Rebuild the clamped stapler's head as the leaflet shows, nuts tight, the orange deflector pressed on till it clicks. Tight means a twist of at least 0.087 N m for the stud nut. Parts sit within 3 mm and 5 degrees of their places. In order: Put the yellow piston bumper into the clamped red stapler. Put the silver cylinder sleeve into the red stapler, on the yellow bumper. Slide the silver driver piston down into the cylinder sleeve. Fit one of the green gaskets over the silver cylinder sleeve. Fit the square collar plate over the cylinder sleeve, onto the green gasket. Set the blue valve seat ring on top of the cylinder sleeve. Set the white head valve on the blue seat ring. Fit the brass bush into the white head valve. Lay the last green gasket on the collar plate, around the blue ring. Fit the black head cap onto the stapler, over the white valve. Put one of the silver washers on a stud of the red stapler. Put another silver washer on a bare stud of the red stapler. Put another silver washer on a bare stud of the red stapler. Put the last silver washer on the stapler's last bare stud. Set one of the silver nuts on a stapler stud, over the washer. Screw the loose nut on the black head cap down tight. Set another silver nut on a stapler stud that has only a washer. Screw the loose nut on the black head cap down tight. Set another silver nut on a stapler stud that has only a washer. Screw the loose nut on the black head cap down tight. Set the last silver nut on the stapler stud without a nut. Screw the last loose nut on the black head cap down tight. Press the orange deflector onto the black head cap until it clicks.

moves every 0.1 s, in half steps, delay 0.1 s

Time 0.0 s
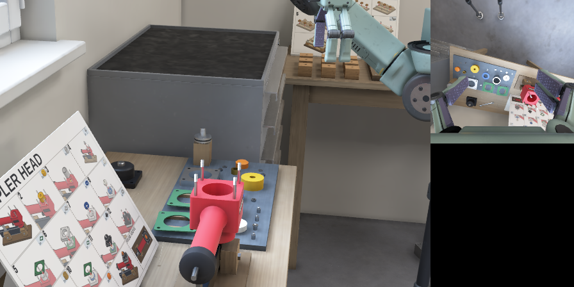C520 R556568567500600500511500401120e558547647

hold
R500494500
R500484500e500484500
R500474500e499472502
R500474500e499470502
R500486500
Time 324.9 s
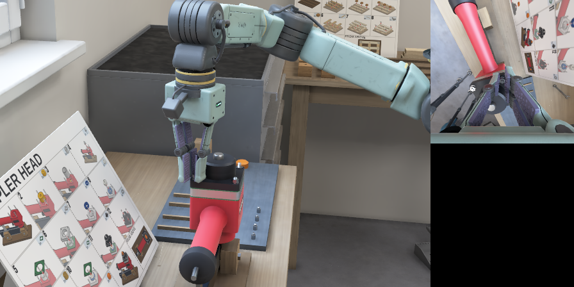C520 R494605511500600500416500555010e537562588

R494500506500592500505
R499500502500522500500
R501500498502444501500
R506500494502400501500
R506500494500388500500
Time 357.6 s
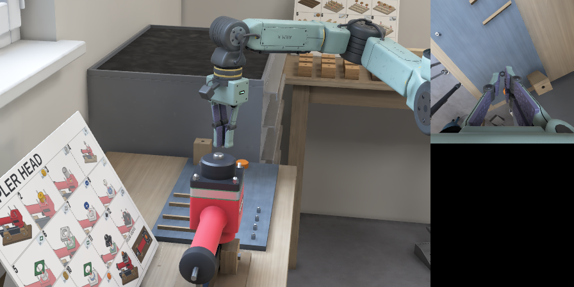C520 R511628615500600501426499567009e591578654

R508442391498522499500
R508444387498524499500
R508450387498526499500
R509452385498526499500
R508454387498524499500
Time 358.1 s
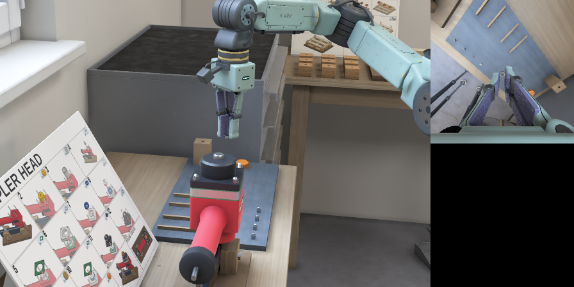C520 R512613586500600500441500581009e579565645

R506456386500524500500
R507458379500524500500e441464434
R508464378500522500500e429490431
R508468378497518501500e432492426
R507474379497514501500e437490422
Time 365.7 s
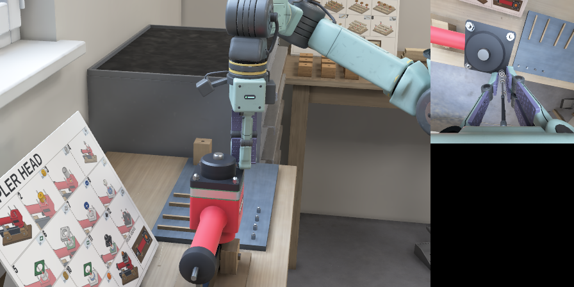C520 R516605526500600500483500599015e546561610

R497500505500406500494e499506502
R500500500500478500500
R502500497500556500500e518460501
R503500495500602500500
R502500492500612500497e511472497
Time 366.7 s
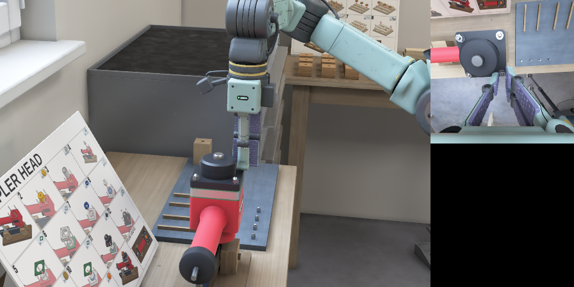C520 R516605526500600500517500598015e547557609

R499502506500386500500
R496500507499386502500
R497500505499408502493
R499500502500478500500e502496501
R502500497501556498500
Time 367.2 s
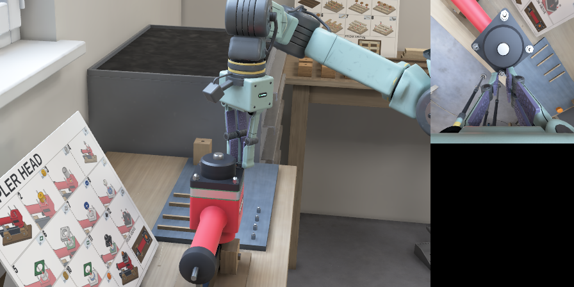C520 R516605527500600499433500574014e544566611

R503500495502600501500
R502500492502614501500
R500500493500612500497e507478495
R499500495500596500505e498500496
R498500499500522500500
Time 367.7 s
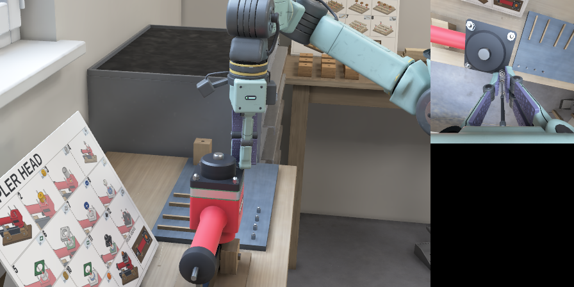C520 R516605526500600500502500600010e547558610

R500500504500446500500
R500500507500398500500
R499500506500386500500
R497500505500386500500e492524502
R497500505500400500500e500506504
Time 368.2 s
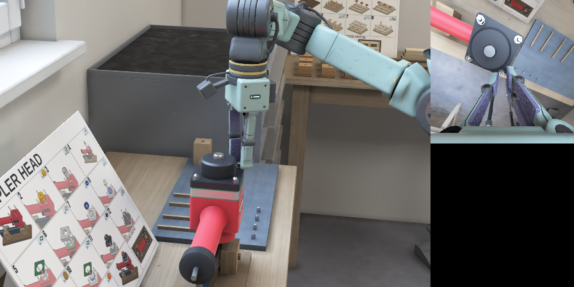C520 R516605527500600500462500593015e544565610

R497500505500438500500
hold
hold
hold
R504500498500542500493
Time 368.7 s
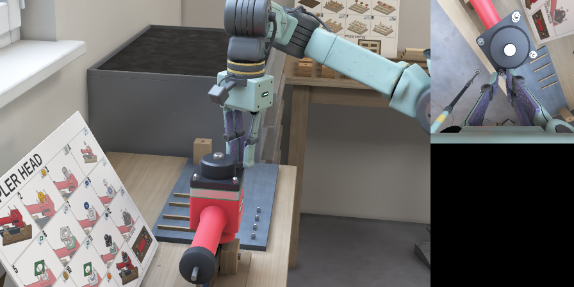C520 R515605528500600500424500565015e544566610

R506500494500584500500
R504500493500608500500
R502498492500612500500
R501498491500614500500e506482494
R500498493500596500505e499498495
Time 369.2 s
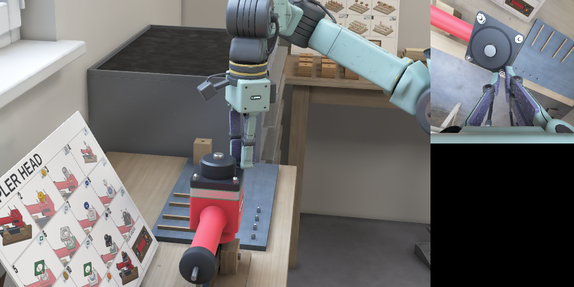C520 R516606526500600500482500598010e547558610

R498498499500522500500
R498498503499446502500
R499500506499400502500
R498500508500386500500
R498500508500388500500
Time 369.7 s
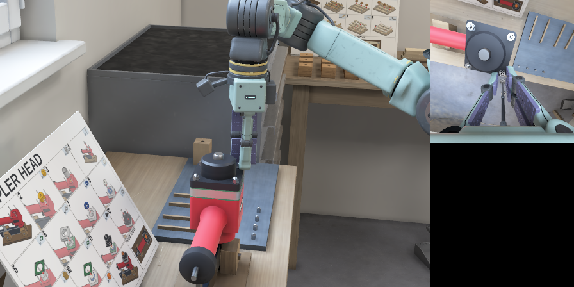C520 R516605526500600500483500599015e545562610

R497500505500404500493e499506502
R500502500500478500500
R502500497500556500500
R504500493500602500500
R502500492500612500500
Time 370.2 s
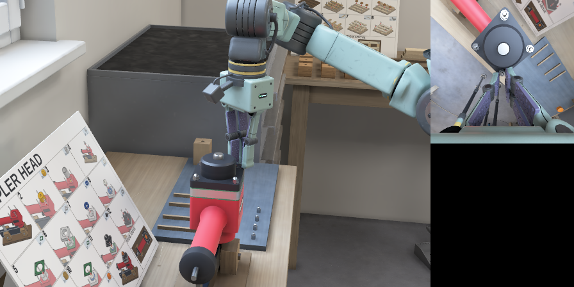C520 R516605527500600500445500584011e545563611

R501498491500614500497e506480494
R500498493500594500505e500494496
R498498499500522500500
R500498504500444500500
R500500507500400500500
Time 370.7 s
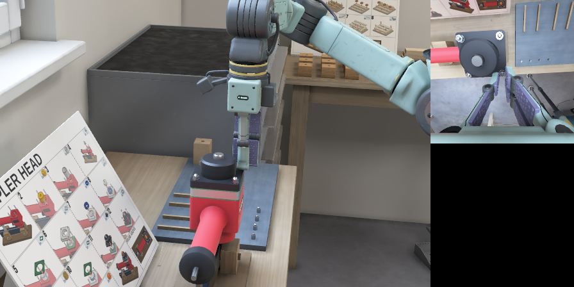C520 R516605526500600500517500598014e547558609

R498502508500386500500
R496502507500388500500
R497500505500404500493e496512502
R500500500500476500500e509478501
R504500498500554500500
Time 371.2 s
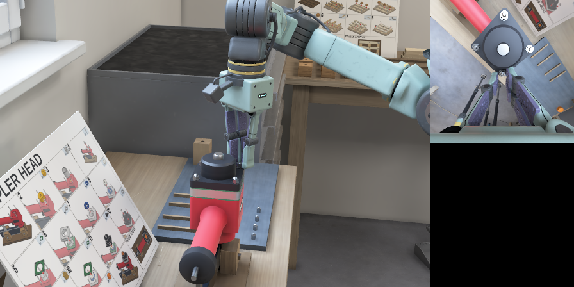C520 R516605527500600500433500574014e544566610

R504500493500600500500
R502500492500614500500e515464495
R500500493500612500497e502486492
R499500495500592500505
R498500499500522500500
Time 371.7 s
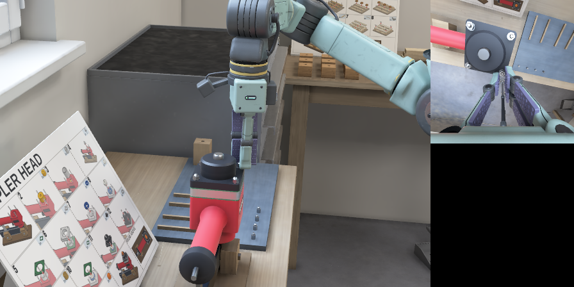C520 R516605526500600500503500600010e547558610

R501498503500446500500
R500500507500400500500e482544503
R498500508500386500500
R496500507500388500500
R497500505500406500493e499506502
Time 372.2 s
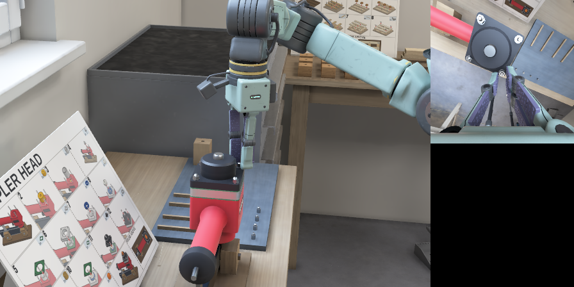C520 R516605527500600500463500593015e545564610

R500502500500478500500
R502500497500556500500e518458501
R504500493500602500500
R502498492500616500500e510470494
R502498492500612500497e501490494
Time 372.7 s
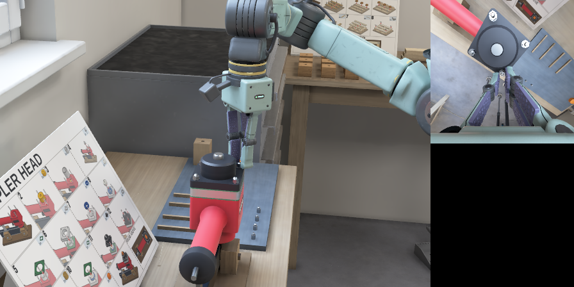C520 R516605527500600500463500593010e547559610

R501498494500592500505e503488495
R501498498500522500500
R500498504500446500500
R498502508500400500500
R498502508500388500500
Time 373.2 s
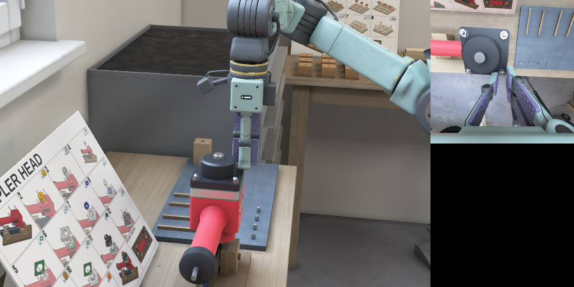C520 R516605526500600500502500600015e547559610

R497500505500386500500
R497500505500406500493
R499500502500480500500e503494502
R502500497500556500500
R504500493502602501500
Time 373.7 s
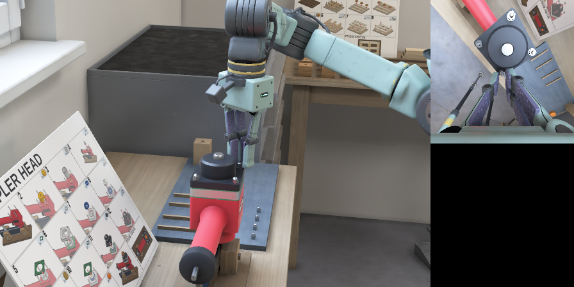C520 R516605527500600500433500574011e544566610

R502500492500614500500
R500500493500612500497e509476496
R500500493500594500505e499498495
R498500499500520500500
R500500504500444500500
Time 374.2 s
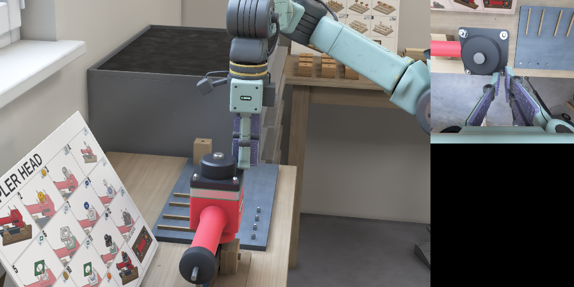C520 R516605525500600500518500598011e547558609

R500500507500398500500
R499500506500388500500
R498500508500390500500e492524502
R497500505500408500493e500506504
R499500502500478500500
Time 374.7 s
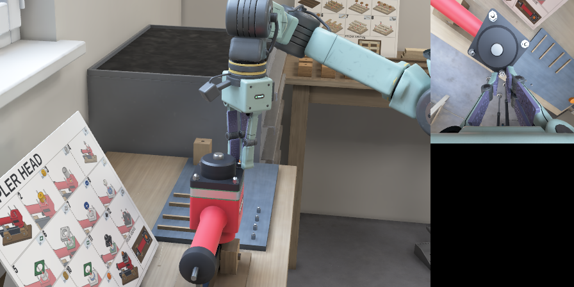C520 R516605527500600500446500584015e544566610

R502500497500556500500
R504500493500602500500
R502500492500614500500
R500500493500612500497e506482494
R500500493500594500505e499496495
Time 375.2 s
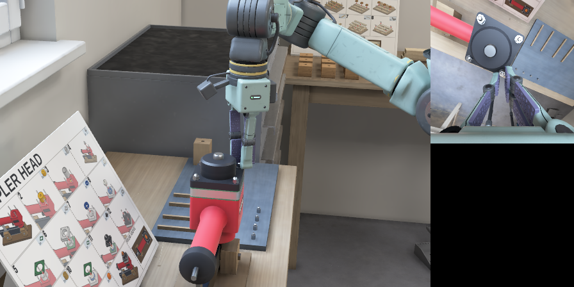C520 R516605526500600500482500598010e547559610

R498500499500522500500
R500500504500444500500
R500500507500398500500
R499500506500386500500
R499500506500388500500
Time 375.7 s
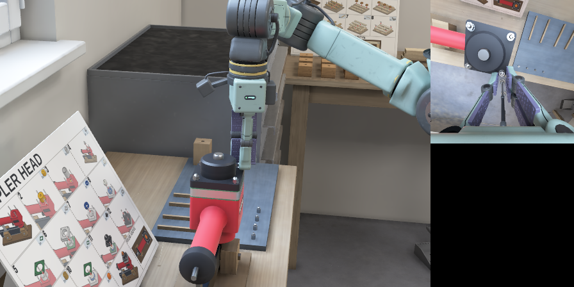C520 R516605526500600500483500598015e545562610

R497500505500400500500e499508502
R497500505500436500500
hold
R500500500500496500500
hold
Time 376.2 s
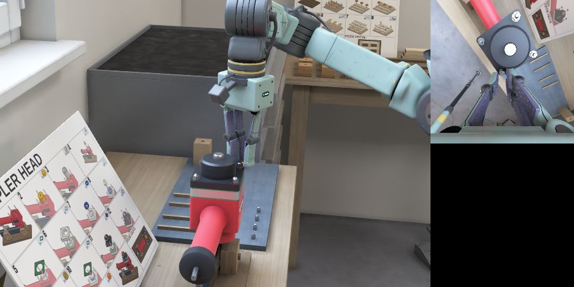C520 R516605528500600500424500565015e544566611

hold
R502500497500542500493
R503500495500584500500
R504500493500610500500
R502500492500614500500
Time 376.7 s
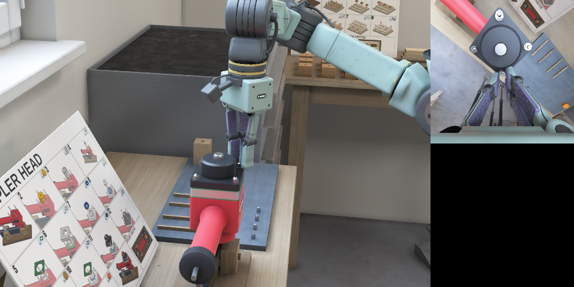C520 R516605527500600500454500589012e545563610

R502500492500610500500e504482493
R500500493500592500504e497498494
R501500498500524500500
R500498504500446500500
R500500507500400500500
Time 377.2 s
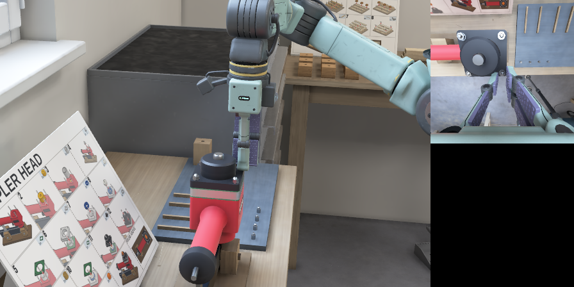C520 R516605526500600500511500599015e547558609

R498500508500388500500
R496500507500388500500
R495500504500406500493e497508501
R500502500500476500500
R504500498500554500500
